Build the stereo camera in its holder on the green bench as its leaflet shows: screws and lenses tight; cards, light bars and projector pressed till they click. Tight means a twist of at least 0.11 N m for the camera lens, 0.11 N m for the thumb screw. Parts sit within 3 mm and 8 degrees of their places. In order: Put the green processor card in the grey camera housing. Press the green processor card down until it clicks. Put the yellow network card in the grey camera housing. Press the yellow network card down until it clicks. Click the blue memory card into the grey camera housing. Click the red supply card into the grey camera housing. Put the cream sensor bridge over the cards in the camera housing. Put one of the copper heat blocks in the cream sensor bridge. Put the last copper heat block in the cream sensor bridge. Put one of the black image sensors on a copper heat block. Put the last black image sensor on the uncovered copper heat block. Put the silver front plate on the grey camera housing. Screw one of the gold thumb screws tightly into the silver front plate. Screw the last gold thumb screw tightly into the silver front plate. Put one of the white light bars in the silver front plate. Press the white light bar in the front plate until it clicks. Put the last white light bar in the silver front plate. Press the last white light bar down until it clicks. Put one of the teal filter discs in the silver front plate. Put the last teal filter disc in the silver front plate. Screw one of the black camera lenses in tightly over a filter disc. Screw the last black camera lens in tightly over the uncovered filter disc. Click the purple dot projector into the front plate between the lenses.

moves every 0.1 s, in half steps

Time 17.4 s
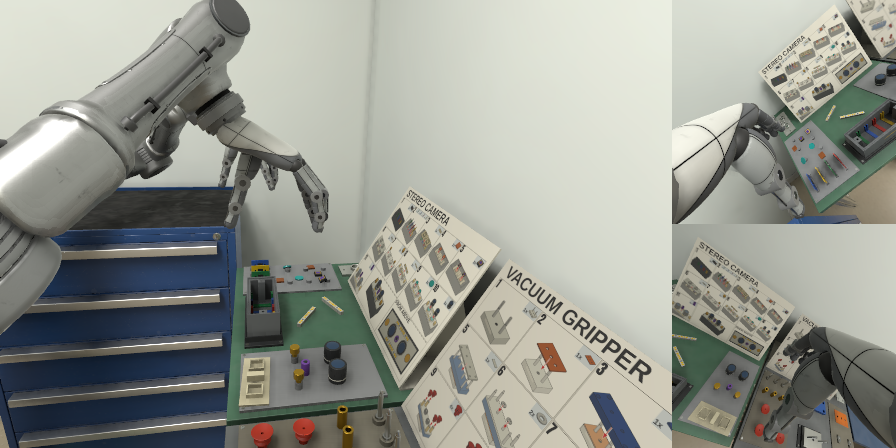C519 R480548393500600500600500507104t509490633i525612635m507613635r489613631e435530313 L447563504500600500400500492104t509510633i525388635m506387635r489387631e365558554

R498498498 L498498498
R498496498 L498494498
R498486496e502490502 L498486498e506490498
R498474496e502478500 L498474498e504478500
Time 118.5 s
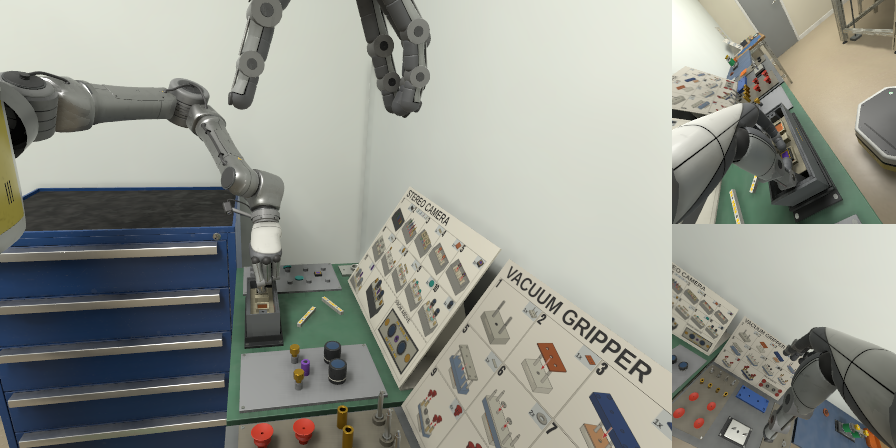C519 R497502334500600500598500518104t509490633i525612635m507613635r489613631e432491264 L462613462500600500478500598005t517463622i518432624m507451567r489453560e401518536

Lt499506500i499496500
Lt499507500
Lt499507501i500499500
Lt499507501
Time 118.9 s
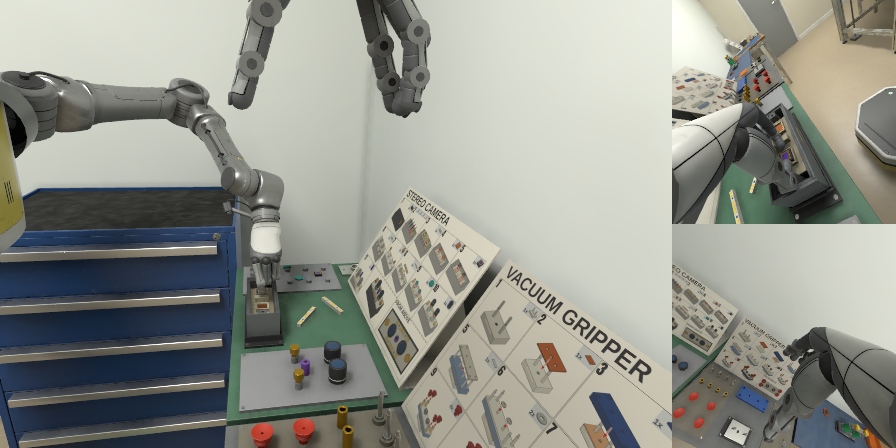C519 R497502334500600500598500518104t509490633i525612635m507613635r489613631e432491264 L462613462500600500478500598010t517466622i518429624m507451567r489453560e401518536

hold
hold
L500484506
L502468512t499508502i500498500m500501503r500501503
L513464526t499504500m500501506r500503506
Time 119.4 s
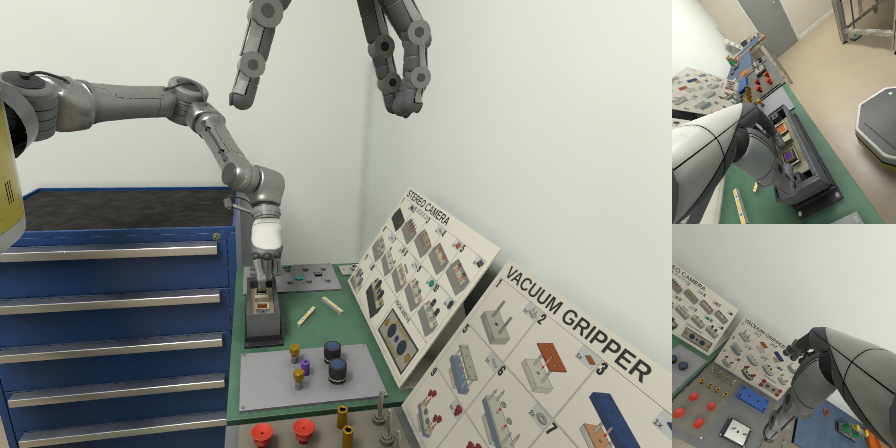C519 R498503334500600500598500518104t509490633i525612635m507613635r489613631e432491264 L463610463500600500478500598016t516473623i518429624m507451568r489454561e400517536

L526474543t500499500m500501506r500503507
L540488563i500499499m500500507r500502507
L549502580500502500500m500500506r500500505
L555512590m500501505e516522491
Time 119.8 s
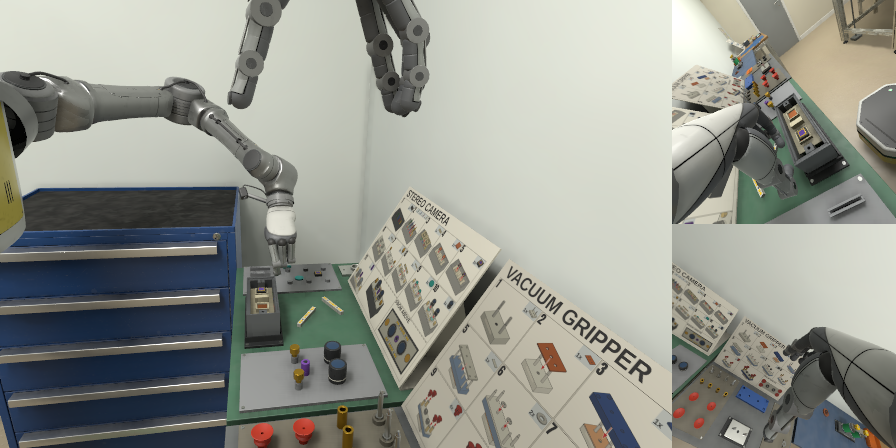C519 R497502334500600500598500518104t509490633i525612635m507613635r489613631e432491264 L471607476500600500479500598016t516472623i518427623m507452577r489457569e399518537

L557516594t500499499r500500502
L558516596502502500500
L555518594m500500501
L555522590
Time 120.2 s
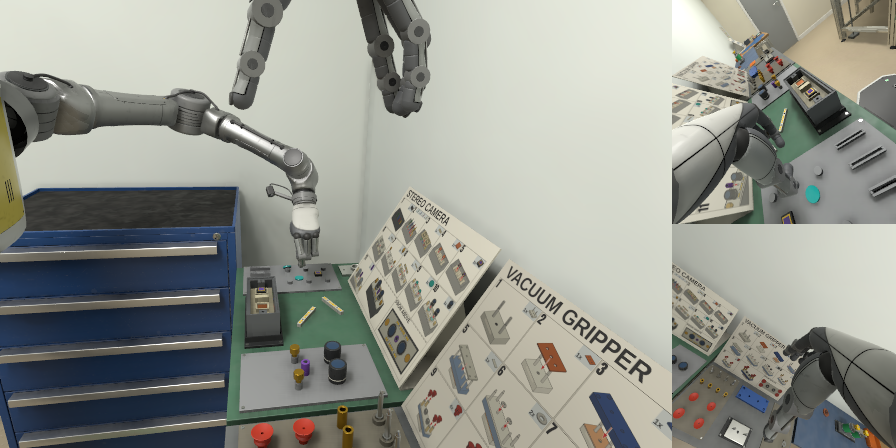C519 R498502334500600500598500518104t509490633i525612635m507613635r489613631e431491264 L483611496500600499480501598015t516471622i518427623m507453580r489457571e403524534

L553524584
L540530565
L526530541
L509520520e529516477
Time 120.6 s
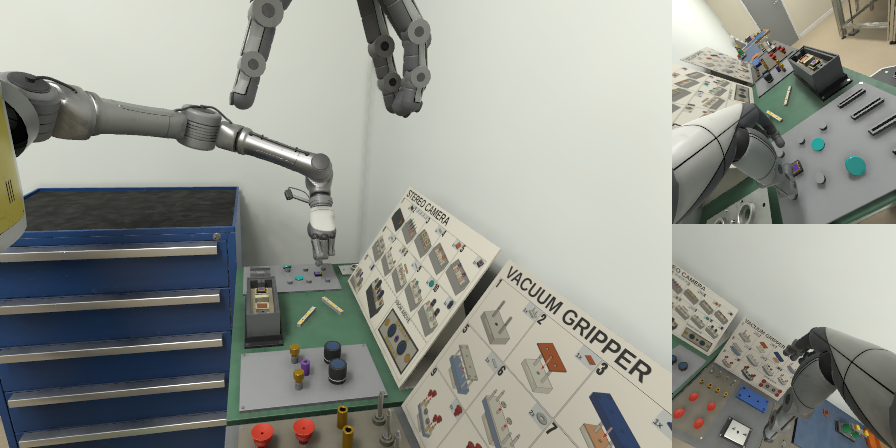C519 R498502334500600500598500518104t509490633i525612635m507613635r489613631e431491264 L492617510500600499480501598015t516471622i518427623m507453580r489457571e411533527

L500508504
hold
hold
hold
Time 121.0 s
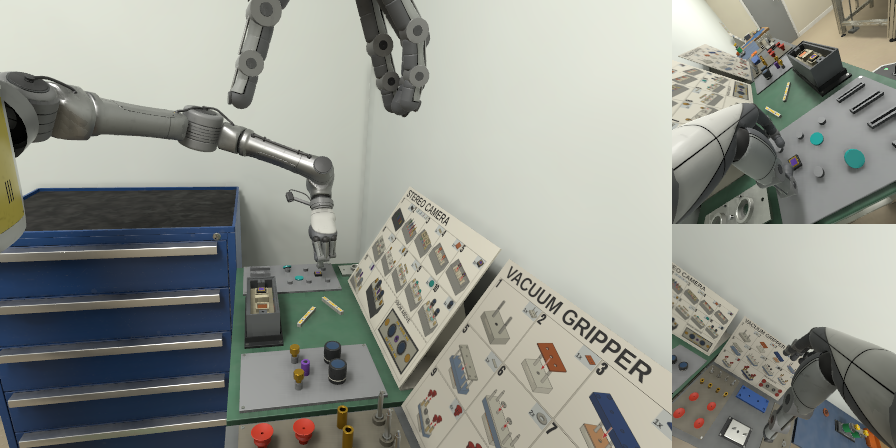C519 R497502334500600500598500518104t509490633i525612635m507613635r489613631e431491264 L493619510500600500480500598015t516471622i518427623m507453580r489457571e412533526

hold
L498514500500498500500
L498528500500494500500
L496532500
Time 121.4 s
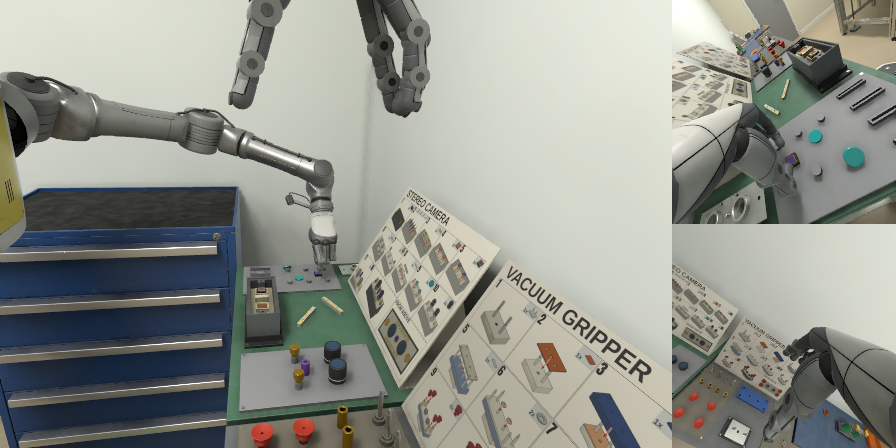C519 R497502334500600500598500518104t509490633i525612635m507613635r489613631e431491264 L493622511500600500478500598015t516471622i518427623m507453580r489457571e413535526

L496524500
L496512500
hold
L498498498
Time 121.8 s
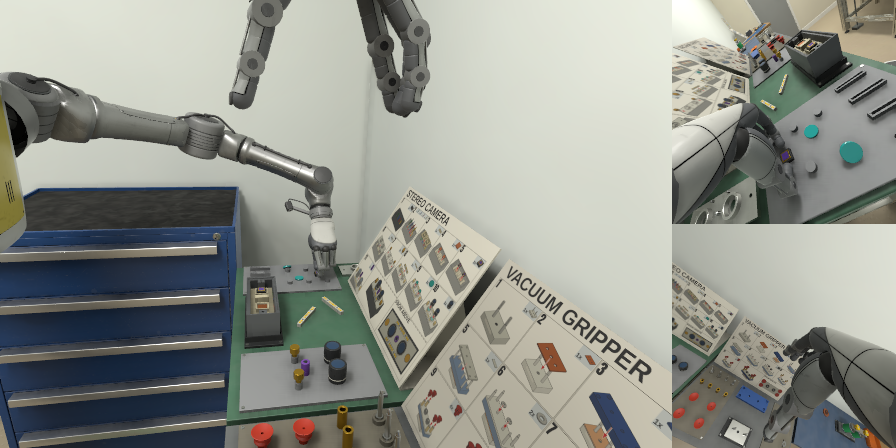C519 R498502334500600500598500518104t509490633i525612635m507613635r489613631e431491264 L493625511500600500478500597015t516471622i518427623m507453580r489457571e413537525

Lt500499500i500501500
Lt501496500i500504500
hold
Lt500496500i500504500
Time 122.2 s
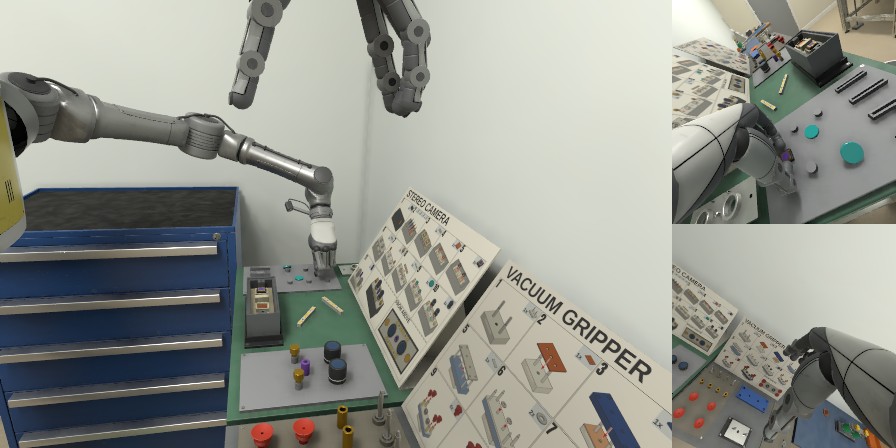C519 R498502334500600500598500518104t509490633i525612635m507613635r489613631e431491264 L493625511500600500478500597010t517468622i518430623m507453580r489457571e413537525

Lt501496500i501505500
Lt501496500
Lt501496500i501505500
Lt501496500i500505500
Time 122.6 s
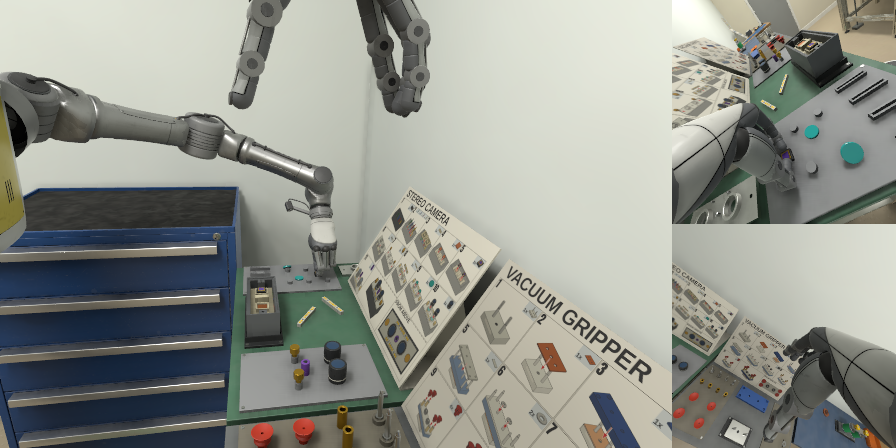C519 R497502334500600500598500518104t509490633i525612635m507613635r489613631e431491264 L493625511500600500478500597004t517464622i519434624m507453580r489457571e413537525

Lt500499499i500502499
Lt500495498i500504497m500500498r500499498
Lt500495498m500500497r500500497
Lt501493498i501506498m500500496r500500497
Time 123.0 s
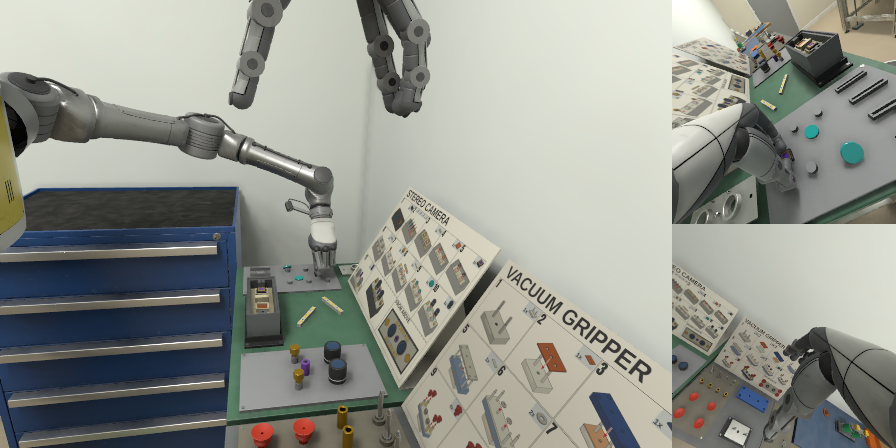C519 R498502334500600500598500518104t509490633i525612635m507613635r489613631e431491264 L493625511500600500478500597004t517464622i518434623m507453578r489456569e413537525

Li501507498m500500496r500500497
Lt500492498i501508497m500500497r500500497
Lt501491497m500500497r500500497
L496496498t501490497i502509496m500500497r500500497
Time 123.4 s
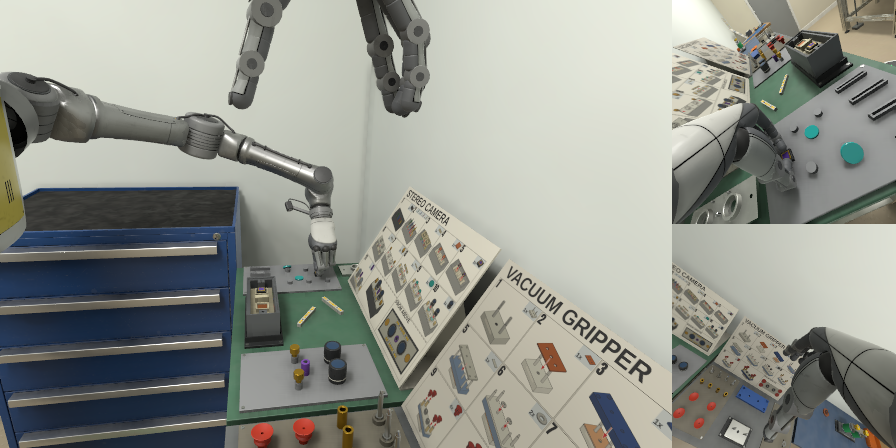C519 R497502334500600500598500518104t509490633i525612635m507613635r489613631e431491264 L493625511500600500478500597004t517464622i518435624m507453574r489456566e413537525

L494482490t501489497i502510496m500500497r500499497
L489468478t501489496m500500497r500499497
L478458455500498498500t501490496m500500497
L467458429t501490496m500499498r500499498e475456527
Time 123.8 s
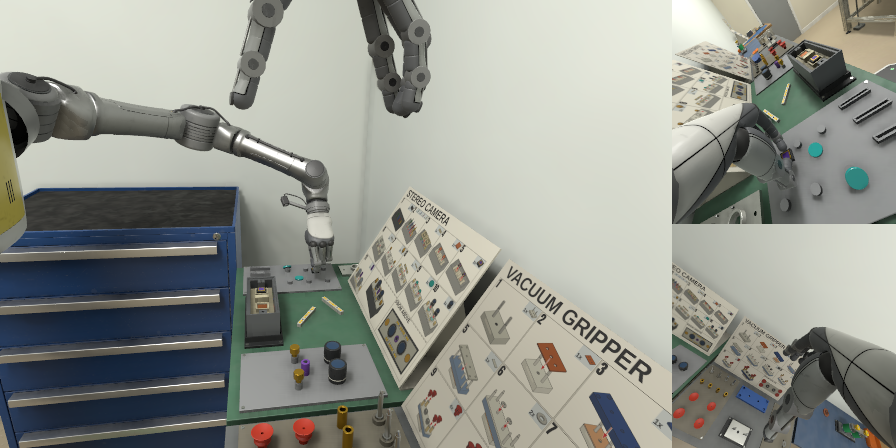C519 R498502334500600500598500518104t509490633i525612635m507613635r489613631e431491264 L491620506500600500477500597004t517464622i519434624m507453570r489455562e409533529

L461460415t501490497m500499498e481454521
L461464411t501490497m500499499r500499499
L461466409498498502500t501490497m500499499r500499499
L461468409t501490496
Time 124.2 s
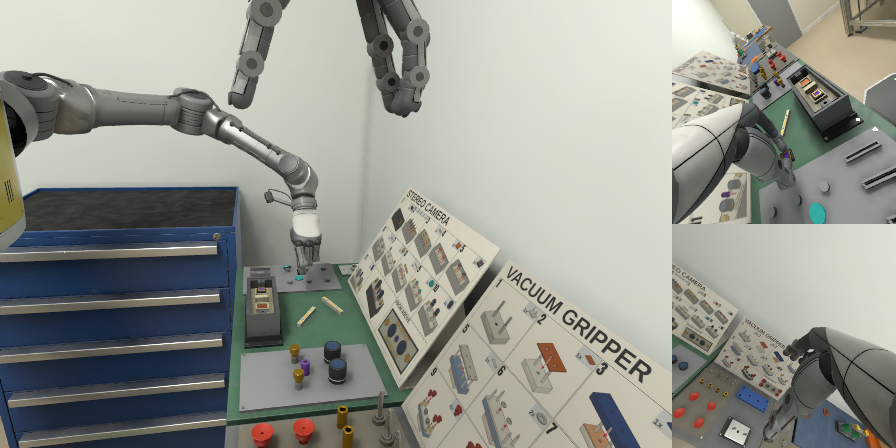C519 R497502334500600500598500518104t509490633i525612635m507613635r489613631e431491263 L482612485500600501476499597004t517464623i519434624m507452568r489454560e405523533

L461468409498498500500t501490496e500466502
L459468409t501490496e508464498
L459470409498498500500t501490497
L461474409t501490497i502511495
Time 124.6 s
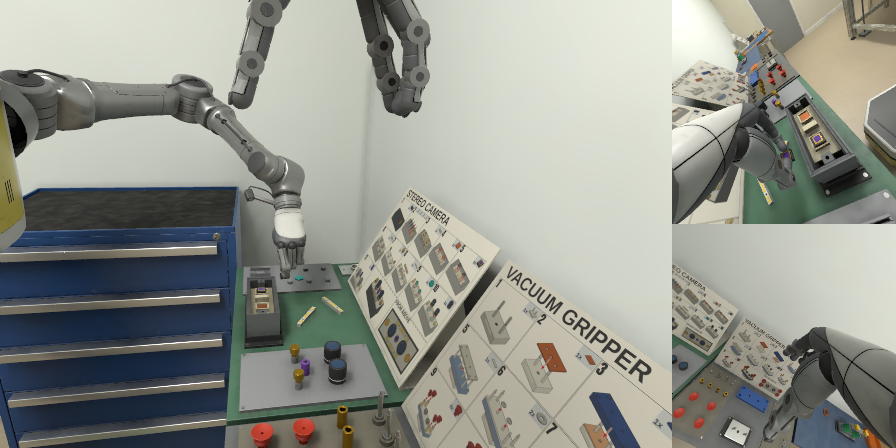C519 R497502334500600500598500518104t509490633i525612635m507613635r489613631e432491264 L474606466500600500474500597004t517464623i519434624m507451568r489454560e405515533

L461480411500498500500t501490497
L463488417500498500500t500490496
L469502431t501490496i501510495e527494481
L476514447
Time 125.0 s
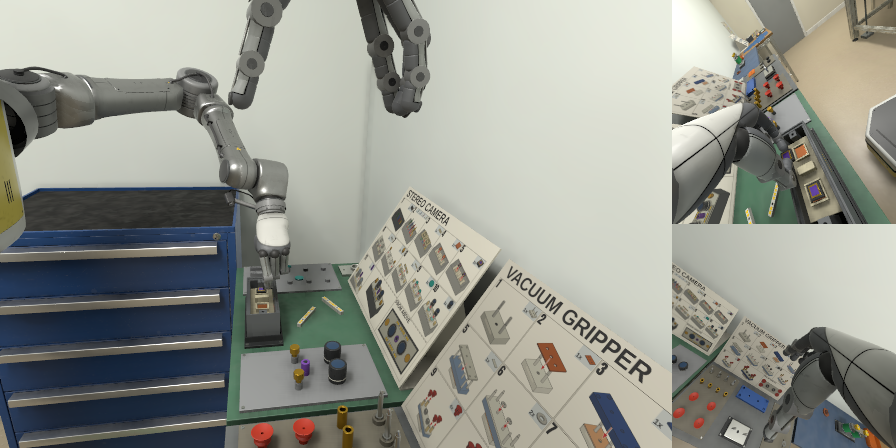C519 R497502334500600500598500518104t509490633i525612635m507613635r489613631e432491264 L467605449500600501474499596004t517464623i519435624m507451568r489454560e409511530

L483526465
L487532482
L494522494
L496510500
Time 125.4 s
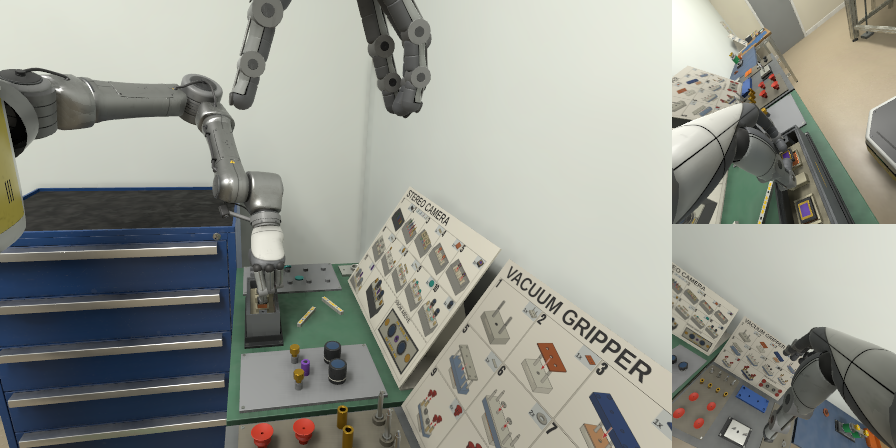C519 R498502334500600500598500518104t509490633i525612635m507613635r489613631e432491264 L466610446500600501473499596004t517464623i519435624m507451568r489454560e412515529

hold
hold
hold
L498502500498500500500
L498506500498502500500
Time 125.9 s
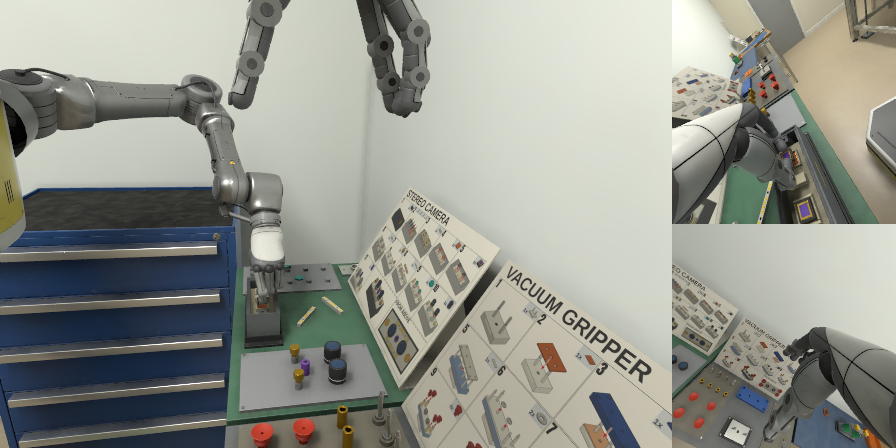C519 R497502334500600500598500518104t509490633i525612635m507613635r489613631e431491264 L466610446500600500474500596004t517464623i519435624m507451568r489454560e412516529

L498508500
L498506500
L498506500
L498506500
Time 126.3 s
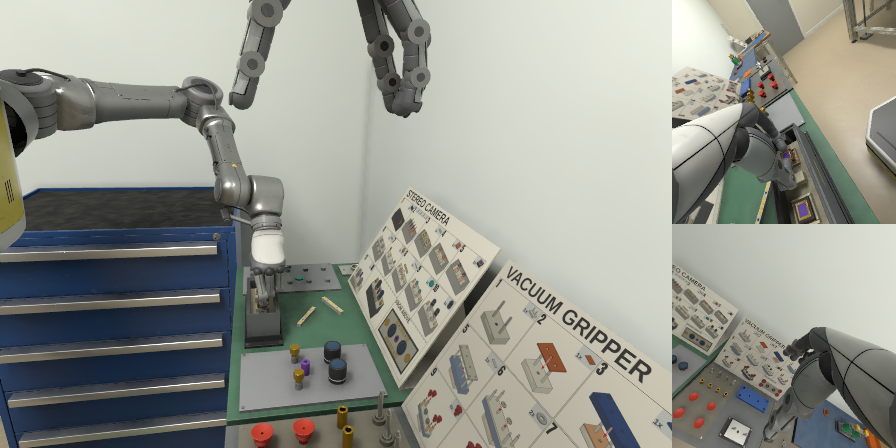C519 R498502334500600500598500518104t509490633i525612635m507613635r489613631e432491264 L466612446500600500474500597004t517464623i519435624m507451568r489454560e412517528

L496504500
L496502500
hold
hold
